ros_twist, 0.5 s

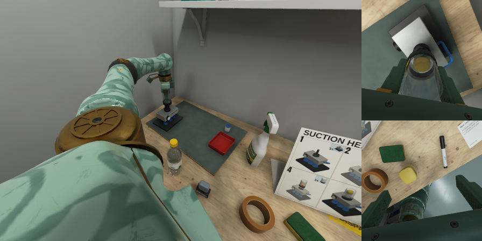R 465 -148 297, 0 0 -100, 9 -100 0, 110. L 322 736 188, 1 0 -100, 38 92 0, 49. Base. Head 62 41. Camera 69 75 617, 36 67 -65, 88 -47 0

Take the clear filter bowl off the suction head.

right_twist: {linear: {x: 0.000, y: 0.000, z: 0.000}, angular: {x: 0.00, y: 0.00, z: 0.00}}
right_gripper: {position: 0.110}
left_twist: {linear: {x: 0.065, y: -0.098, z: 0.053}, angular: {x: -0.01, y: 0.00, z: -0.42}}
left_gripper: {position: 0.039}
cmd_vel: {linear: {x: 0.000, y: 0.000}, angular: {z: 0.000}}
head: {pan: 0.00, tilt: 0.00}
